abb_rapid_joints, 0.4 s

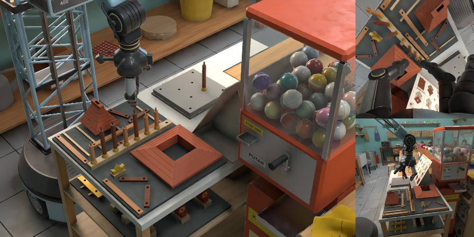R joints 38 45 32 94 -25 52 -130, 732 -181 1043, -5 5 -100, -69 72 7, 28, tips 0 -27 176, 30 125 157, 0 24 178, -30 125 157. Torso joints 622. Camera 1872 -1013 2041, -59 52 -62, 68 74 -2
MoveAbsJ [37.6,44.7,31.6,94.3,-25.2,52.2,-130.3], vmax, fine, tool0;
g_MoveTo 27.8;
Set_thumb [0.0,-26.6,175.9];
Set_index [30.3,124.7,156.7];
Set_middle [0.0,24.4,178.1];
Set_ring [-30.3,124.7,156.8];
Set_torso [621.7];

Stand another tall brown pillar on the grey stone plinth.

MoveAbsJ [36.9,47.0,30.4,92.9,-26.2,51.1,-129.8], vmax, fine, tool0;
Set_thumb [0.0,-26.9,176.3];
Set_index [30.3,125.2,157.0];
Set_middle [0.0,24.6,178.0];
Set_ring [-30.3,125.2,157.0];
